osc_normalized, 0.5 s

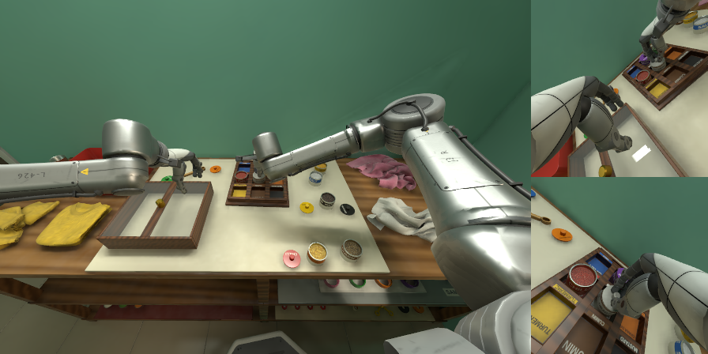R 696 -76 84, 6 0 -100, 100 -5 6, 5, tips 17 40 133, 26 63 136, 6 61 134, -11 47 60. L 581 158 173, 0 0 -100, -94 35 0, 60, tips 12 -13 134, 25 -89 136, 7 -89 135, -11 -43 71. Base. Camera 133 -12 562, 74 -12 -66, -16 -99 0

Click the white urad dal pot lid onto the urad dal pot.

[0.003, 0.003, 0.046, 0.009, 0.003, -0.010, 1.00, -0.003, -0.065, 0.023, 0.011, 0.048, 0.017, 0.001, 0.025, 0.013, 0.000, 0.000, 0.000, 0.007, 0.000, -0.004, 0.000, 0.000, 0.000, -0.29, -0.006, 0.029, 0.000, 0.000, -0.028, 0.000, 0.000, -0.030, 0.000, 0.000, 0.000, 0.000, 0.000, 0.000, 0.000]
